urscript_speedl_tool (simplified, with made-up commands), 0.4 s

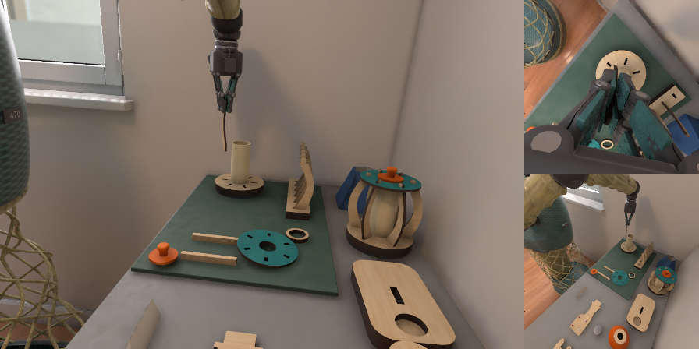R -98 131 972, 0 100 0, 94 0 35, 5. Camera 389, 2 32 95, 100 -7 0

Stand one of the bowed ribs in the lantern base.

speedl(in_tool([0.001, -0.052, 0.117, 0.01, 0.00, -1.80]), a=5)
rq_move(255)
